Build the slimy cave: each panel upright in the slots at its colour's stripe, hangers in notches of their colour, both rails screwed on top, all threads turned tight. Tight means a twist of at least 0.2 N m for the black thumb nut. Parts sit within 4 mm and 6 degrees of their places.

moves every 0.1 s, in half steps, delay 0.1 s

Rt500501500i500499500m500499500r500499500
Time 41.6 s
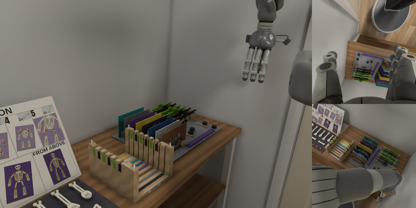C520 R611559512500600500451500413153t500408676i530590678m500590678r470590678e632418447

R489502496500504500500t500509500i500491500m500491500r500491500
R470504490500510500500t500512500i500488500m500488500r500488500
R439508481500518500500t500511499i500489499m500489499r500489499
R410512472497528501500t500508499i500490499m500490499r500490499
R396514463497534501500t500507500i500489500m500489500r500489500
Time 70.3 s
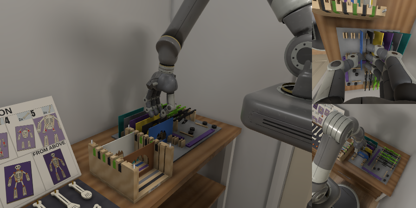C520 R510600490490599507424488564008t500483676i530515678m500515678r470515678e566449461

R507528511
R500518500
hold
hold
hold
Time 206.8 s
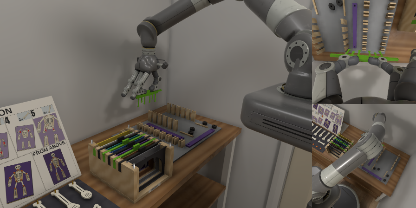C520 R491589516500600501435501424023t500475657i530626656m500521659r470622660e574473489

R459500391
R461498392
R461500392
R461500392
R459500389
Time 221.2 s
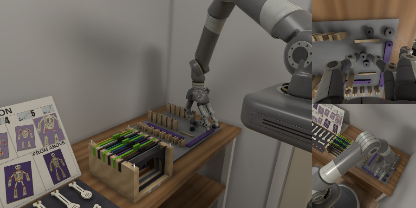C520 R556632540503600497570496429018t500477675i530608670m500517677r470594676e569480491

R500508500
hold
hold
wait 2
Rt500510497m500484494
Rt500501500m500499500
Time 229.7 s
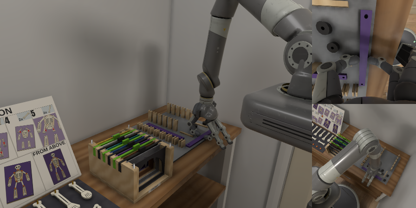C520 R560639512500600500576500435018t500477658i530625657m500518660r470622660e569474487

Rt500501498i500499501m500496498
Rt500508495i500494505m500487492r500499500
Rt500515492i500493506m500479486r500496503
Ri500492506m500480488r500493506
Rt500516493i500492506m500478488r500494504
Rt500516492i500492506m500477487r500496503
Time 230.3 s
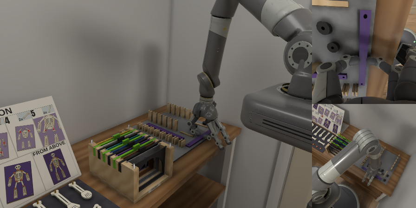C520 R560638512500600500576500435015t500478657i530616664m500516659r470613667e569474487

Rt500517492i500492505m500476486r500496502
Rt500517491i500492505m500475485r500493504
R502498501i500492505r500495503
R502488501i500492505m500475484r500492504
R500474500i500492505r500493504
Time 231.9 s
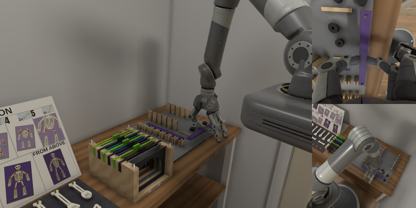C520 R560629512500600500576500435014t500479658i530606670m500516660r470606670e570466482

Ri500515490r500515490
Ri500514490r500514489
Ri500512491r500512490
Ri500509493r500508493
Ri500506495r500503498
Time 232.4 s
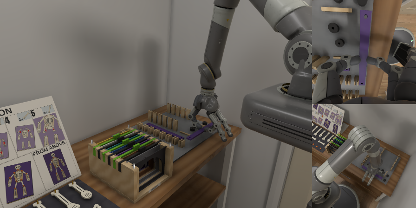C520 R560629512500600500576500435014t500479658i530624657m500516660r470623658e570466482

hold
hold
R500476500e510480489
R500448500e516460472
R500418500e519440451
R499402497e520432439
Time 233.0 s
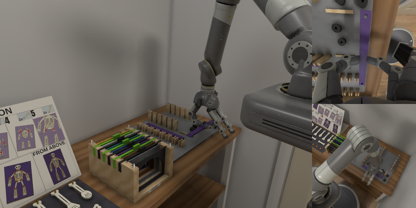C520 R560621512500600500576500435014t500479658i530626656m500516660r470623658e573458476

R491398495500498500500e521432431
R484404486498492499500e519440431
R462426464498480499500e507454437
R439454443498468499500e491468444
R421480429500462500500e477484456
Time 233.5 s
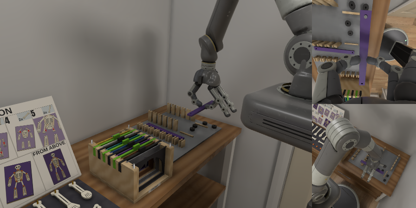C520 R554597506500600500583500444014t500479658i530626656m500516660r470623658e576443458

R412494422500458500500e470492464
R414500418498456499500e468498470
R413500420500456500500e468500470
R413500420500456500500
R411500419498456499500
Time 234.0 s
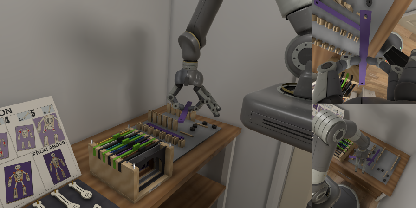C520 R531596485500600501598500481014t500479658i530626656m500516660r470623658e567442449

R411500419497456501500
R412500422499456502500
R415500421499458502500
R413500420500458500500e462514481
R413500420500456500500
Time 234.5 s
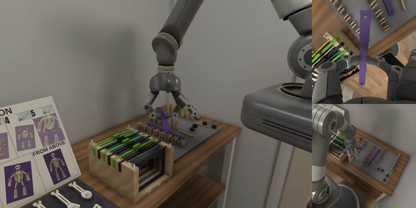C520 R504596460501600500596499527014t500479658i530626656m500516660r470623658e556445441

R412500422497456501500
R413500420497456501500
R415500421499458502500
R416500423499458502500
R422502429500462500500e458532486
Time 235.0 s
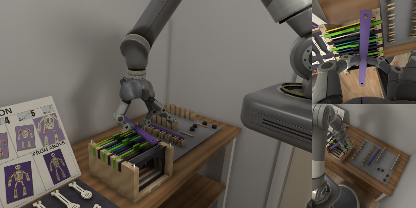C520 R481596439501600500577500564014t500479658i530626656m500516660r470623658e544452435

R440514446500470500500
R462526464499480502500
R482530483
R495530496499498502500
R501518503
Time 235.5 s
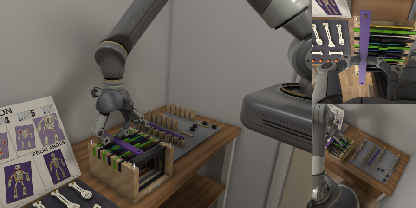C520 R471602430501600500566499575014t500479658i530626656m500516660r470623658e536459434

R502506501
hold
hold
hold
hold
hold
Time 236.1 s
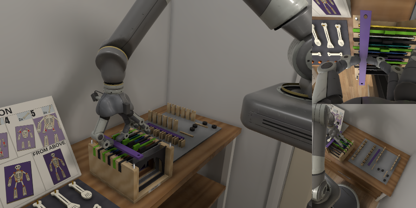C520 R471603430500600500566500575014t500479658i530626656m500516660r470623658e536459434

R494500492
R487502483
R486504480
R487506481
R493508489
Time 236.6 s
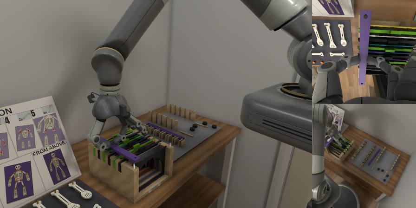C520 R469604426500600500566500575014t500479658i530626656m500516660r470623658e534461432

R497512497
R500512500
R500510500
hold
hold
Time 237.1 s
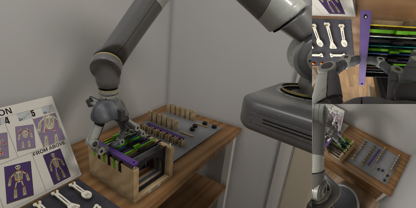C520 R468607425500600500566500575014t500479658i530626656m500516660r470623658e532463431

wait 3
R500504500
R502508501
R502510501
R500510500
hold
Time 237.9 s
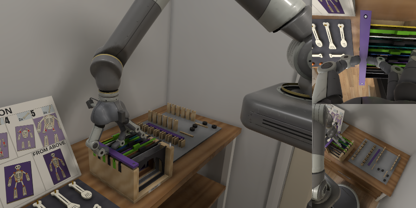C520 R468609425500600500566500575014t500479658i530626656m500516660r470623658e531464431

hold
R502500501502500501500
hold
R500500500
hold
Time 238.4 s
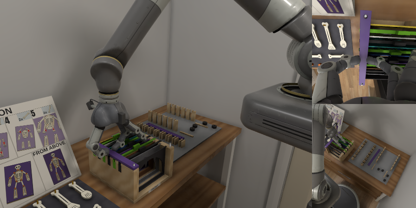C520 R468609425500600501566499575014t500479658i530626656m500516660r470623658e531464431

hold
R500498500
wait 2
Rt500509496m500486493r500502499
Rt500501500m500499500r500501500
Rt500498500m500501500r500499500
Rt500497500m500503500
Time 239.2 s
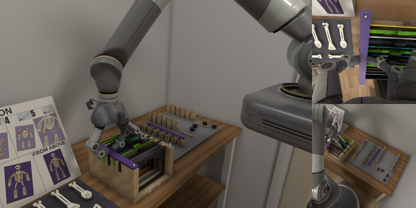C520 R468609426500600501566499575014t500479659i530626656m500516660r470625657e531464431

Rt500495500m500505500
Rt500492500m500510500r500501499
Rt500494499i500499501m500508500r500502498
hold
hold
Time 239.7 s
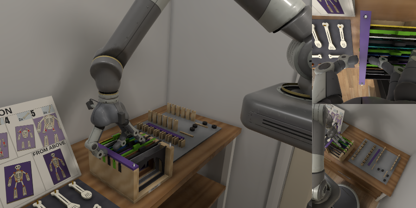C520 R468609426500600501566499575030t500472658i530626656m500525660r470617663e531464431

hold
Rr500505496
Rt500500501
hold
Rr500505496
Rr500505496
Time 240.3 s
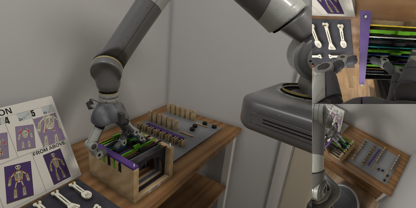C520 R468609426500600501566499575033t500471658i530625657m500526660r470620661e531464431

hold
hold
R500486500
R500470500
R502452501
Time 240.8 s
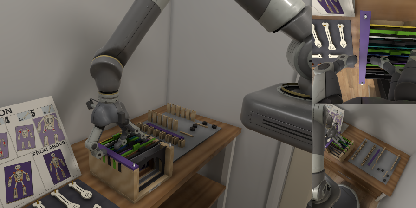C520 R468606425500600501566500575033t500471658i530625657m500526660r470625657e533462430

R502444501
R500454500e523478506
R500472500e514488509
R500488500e505494504
R500496500e500498500
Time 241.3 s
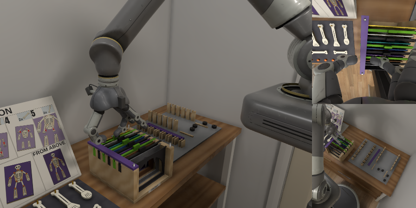C520 R468596426500600501566500575033t500471658i530625657m500526660r470625657e538457431

hold
hold
Rt500501500i500499501r500499501
Rt500513506i500487510m500494503r500488510
Rt500533512i500450529m500493519r500450529
Rt500554509i500416533m500488526r500416533
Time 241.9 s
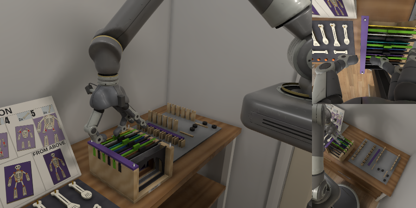C520 R468596425500600501566499575021t500480664i530611667m500524666r470612667e538457431

Rt500566494i500405522m500491523r500406523
Rt500552488i500432508m500489510r500432508
Rt500535485m500489502
Rt500525483i500487499m500483499r500483498
Rt500514489i500488495m500479496r500488495
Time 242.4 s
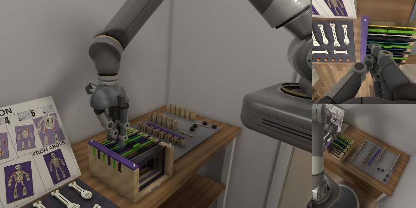C520 R468596425500600501566499575000t500525674i530519690m500540691r470519690e538457431

Rt500501495i500486482m500464480r500488481
Rt500484500i500489459m500469459r500494460
Rt500478501i500504450m500476449r500502450
Rt500476502i500512461m500482452r500510465
Ri500511484m500482465
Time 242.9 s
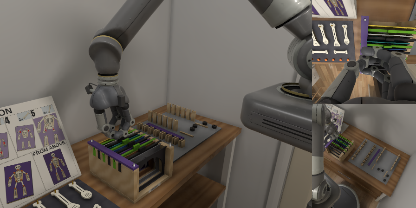C520 R468596425500600501566499575000t500510671i530508639m500526656r470507640e538457431

Rt500488502i500506497m500493483r500506497
Rt500495500i500503497m500500496r500504496
R501500504500502500500t500498500m500499495r500502496
R504500520500510500500t500500501m500498495r500502496
R509500543500520500500t500500502
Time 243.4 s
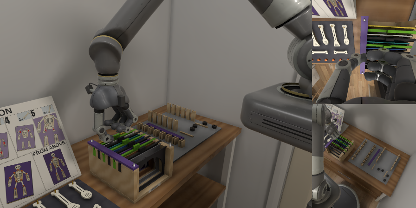C520 R468596427500600501568499573000t500499674i530514632m500517635r470514633e538457431

R515500575500534500500m500498498
R521500600500546500500
R525498614500554500500
R524498616499554502500
R524498616499554502500
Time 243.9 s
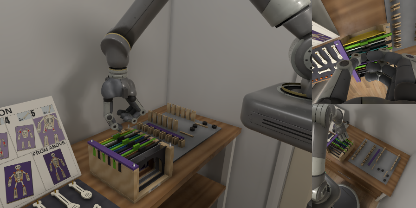C520 R474596454500600500592500538000t500499675i530514632m500515633r470514632e541456440

R524500616500556500500t500501501m500499499
R524500616501556498500
R524500616500554500500e507516542
R522500615500554500500e508518545
R524500616502554501500e505522542
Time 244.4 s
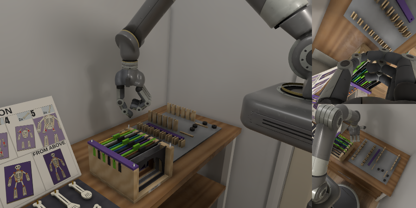C520 R480596485500600500599500486000t500500676i530514632m500515632r470514632e544459451

R524500616502554501500
R522498615500556500500
R524500616500554500500
R524500616502554501500
R522500615502554501500
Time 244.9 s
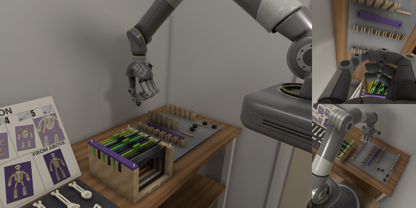C520 R486596517500600500578500438000t500500676i530514632m500515632r470514632e543468462

R523502613502554501500e486550535
R523510607500552500500e474560527
R520522597502546501500e473568525
R513544568502532501500e473570518
R508562539502518501500e472566509
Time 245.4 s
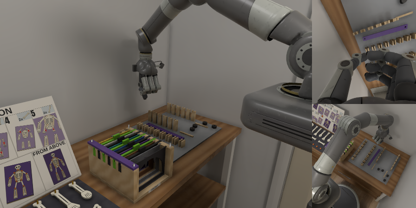C520 R492601544501600499544499410000t500500676i530514632m500515632r470514632e537486470

R503568516e478552508
R501564504
R502552501
R501540498
R499522497
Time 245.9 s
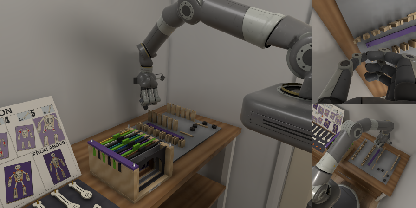C520 R492616546500600500541500409000t500500676i530514632m500515632r470514632e534497472

R500506500
hold
hold
hold
R500520500
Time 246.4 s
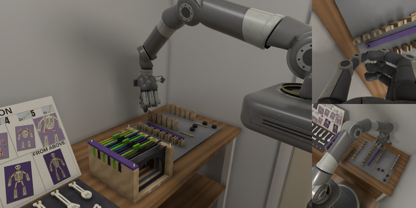C520 R492617546500600500542500409000t500500676i530514632m500515632r470514632e534497472

R501540503500502500500
R501552503e491540508
R499552502e488544504
R499550502e491542501
R503544499e495532503
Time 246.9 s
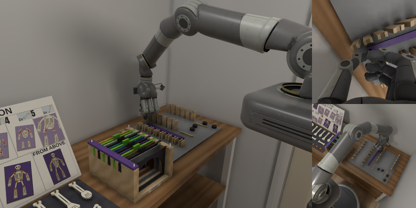C520 R492630547501600500541500409000t500500676i530514632m500515632r470514632e532508474

R508526494
R515510486
R523502476
R530500466500498500500e492462478
R536500462500496500500e488462473
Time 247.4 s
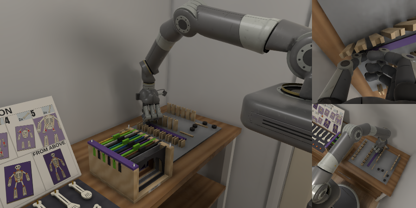C520 R497634542500600500541500409000t500500676i530514632m500515632r470514632e531504471

R539500460e492464478
R538500462498498499500t500501500
R536500463498496499500
R537500464
R537500464500498500500
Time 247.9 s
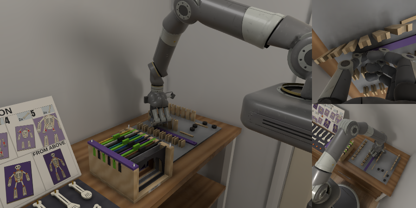C520 R509634531500600500544500410000t500500676i530514632m500515632r470514632e531493467

R537500464500496500500
R537500464
R537500466498498499500t500500499
R537500466498498499500
R534500467500496500500
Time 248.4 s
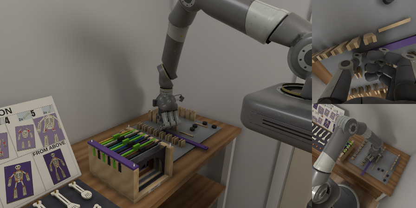C520 R518634522500600500546500411000t500501676i530514632m500515632r470514632e534485466

R530500472
R527500477t500500501
R522500480499498497500
R513500487
hold
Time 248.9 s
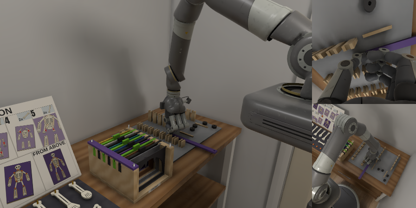C520 R524634516500600500548500412000t500500676i530514632m500515632r470514632e536481465

hold
hold
R494486504t500499500
R489470509
R489442507
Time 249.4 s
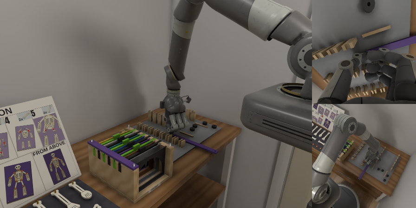C520 R523631517500600500548500412000t500500676i530514632m500515632r470514632e536479464

R497420503e518446472
R500408500
R502406501
R500408500
R500414500t500501500
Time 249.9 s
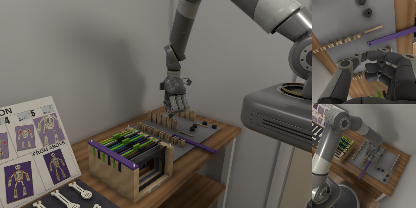C520 R522606517500600500548500412000t500500676i530514632m500515632r470514632e542464454

R500434500
R500456500
R500480500
hold
R499500502500500500500
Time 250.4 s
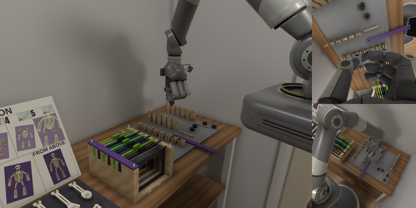C520 R523596517500600500548500412000t500500676i530514632m500515632r470514632e544458449

hold
Rt500499500i500500501m500500501r500500501
Rt500486505i500508516m500504514r500507516
Rt500456510i500540540m500524538r500540540
Rt500431506i500582537m500556545r500579539
Rt500429499i500596512m500568531r500589516
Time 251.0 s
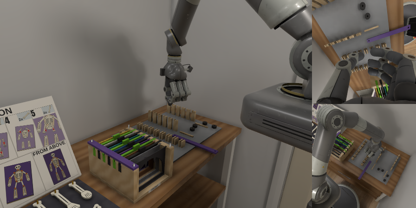C520 R522596518500600500548500412045t500468685i530549671m500536668r470549671e544458450

Rt500447494i500574488m500549511r500571490
Rt500462490i500537482m500525499r500539482
Ri500514490m500510498r500518488
Rr500509493
R501500498500498500500t500500498m500497499
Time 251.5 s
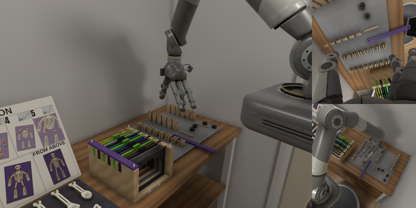C520 R522596518500600500548500412153t500409677i530624657m500590678r470622659e544458450

R503500497500484500500t500510499m500489500
R508500496500464500500m500489500
R513500492500434500500t500510499m500489499
R517500487500410500500t500508499m500489499
R518500485500400500500t500508500m500489500e547476524
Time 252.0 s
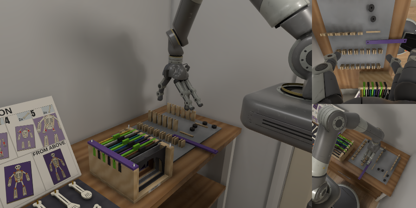C520 R525596516500600500583500444129t500421676i530625657m500573678r470625657e550455452

R518498485500398500500t500507500m500488500
R520498486498396499500t500507500m500487500
R520500486498396499500t500507500m500488500
R520500486500396500500t500508500m500488500
R518500485499398502500t500508500m500488500
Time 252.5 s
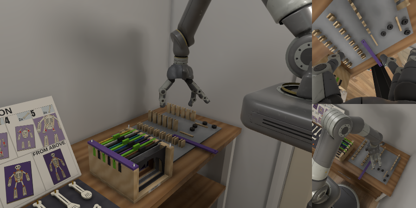C520 R530596512500600501592499540102t500431676i530625657m500556678r470625657e562450458

R518500485498398499500t500509500m500488496
R520500486500396500500t500510500m500488491
R520500486500396500500t500510500m500487484
R520500486498398499500t500510500m500488486
R517498487498398499500t500510500m500489491
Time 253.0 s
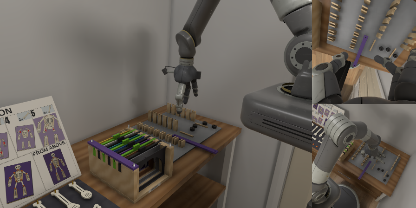C520 R535596508500600500517500599068t500444676i530625657m500535664r470625657e572447462

R520500486500396500500t500509497m500491496e545496517
R520500486500396500500t500511490m500497499
R520500486498396499500t500512486m500497500
R517500487498396499500t500511484
R518502485500396500500t500511489m500498500
